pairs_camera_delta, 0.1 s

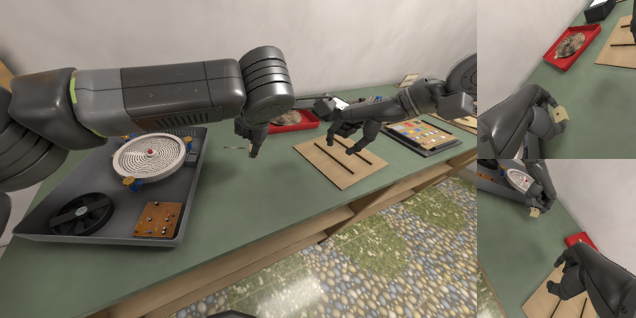R 263 -34 410, -6 71 71, -75 -50 44, 19, tips 15 23 124, 15 70 126, 6 44 74, -10 40 67, -21 39 59. L 40 -29 424, -6 71 70, -2 70 -71, 15, tips 15 -26 124, 15 -67 125, 6 -44 65, -10 -40 58, -21 -40 52. Base. Head -12 28. Camera 387, 6 -71 -70

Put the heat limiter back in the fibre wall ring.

R: position x=-2 y=-1 z=+0 rotation rx=+0.0 ry=+0.1 rz=-0.1 grip=-1 thumb thumb_x=+0 thumb_y=+0 thumb_z=+0 index index_x=+0 index_y=+0 index_z=+0 middle middle_x=+0 middle_y=-1 middle_z=+0 ring ring_x=+0 ring_y=+1 ring_z=-1 little little_x=+0 little_y=+0 little_z=+0 | L: position x=-67 y=-12 z=+2 rotation rx=-0.1 ry=+0.1 rz=+0.0 grip=-15 thumb thumb_x=+1 thumb_y=-16 thumb_z=-4 index index_x=+2 index_y=+15 index_z=-4 middle middle_x=+0 middle_y=+0 middle_z=-1 ring ring_x=+0 ring_y=-1 ring_z=+0 little little_x=+0 little_y=+0 little_z=-1 | base forward=+0 left=+0 turn_left=+0.0
